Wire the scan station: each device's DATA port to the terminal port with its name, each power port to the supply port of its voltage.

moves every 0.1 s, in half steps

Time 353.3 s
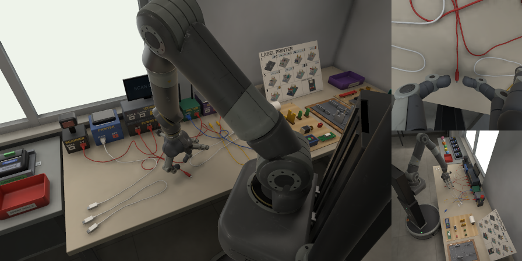C539 R481689429510599510568486572023t500476658i530625657m500522661r470625657e486535374

R502542510500496502500t500503500i500500501m500496500r500499500
R503546512500496502500t500501499m500498499
R504538507t500503499i500497502m500496498r500498502
R503530503t500499500i500500499m500499500r500503497
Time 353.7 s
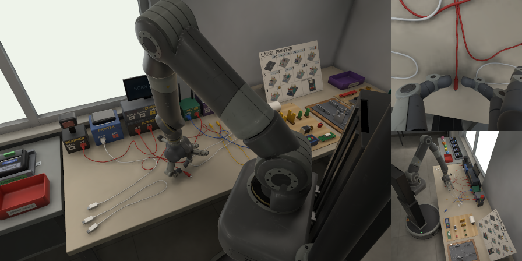C539 R482698431510599510566486574017t500478657i530623659m500518659r470620661e483540381

R503524503t500501500i500500499m500497499r500503497
R502514501t500502501i500505496m500500502r500504496
R500504500t500502500i500505496m500498500r500504497
Rt500503499i500502498m500495498r500502499
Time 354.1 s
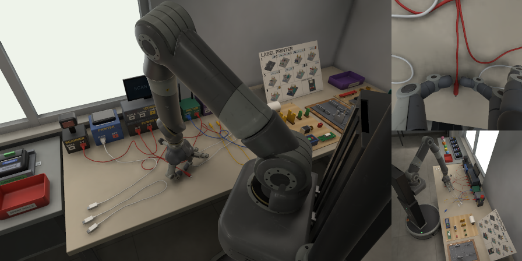C539 R482701431509599510566486574014t500479657i530621660m500517660r470620661e482542384

Rt500503499i500495504r500496503
Rt500505498i500492506m500493497r500491507
Ri500492506m500495498r500491507
Rt500501501i500507494m500500503r500510492
